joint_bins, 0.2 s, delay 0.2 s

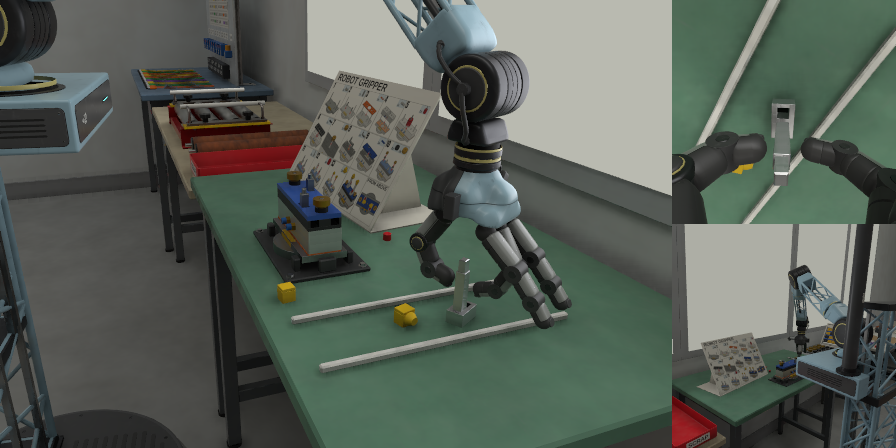R joints 9 57 -31 91 38 44 -5, 699 -361 54, 0 0 -100, 61 -79 0, 30, tips 0 -28 158, 30 125 157, 0 26 160, -30 124 157. Torso joints 604. Base. Camera 371 -1009 423, 20 91 -36, 98 -21 1

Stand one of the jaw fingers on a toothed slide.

128 128 128 128 128 128 128 42 128 131 128 128 128 128 128 125 128 128 128 128 128 128 128 128
